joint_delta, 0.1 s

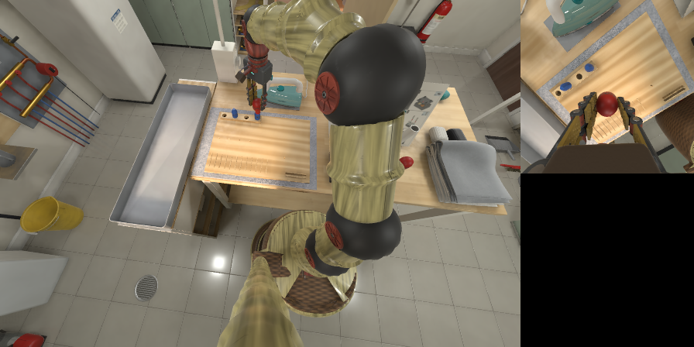R joints -23 13 20 81 1 66 60, 587 240 238, 0 1 -100, -61 -79 -1, 42. Torso joints 216. Base. Camera 35 198 796, 38 2 -92, 6 -100 0

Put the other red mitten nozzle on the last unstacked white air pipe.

R537437514564497490465490
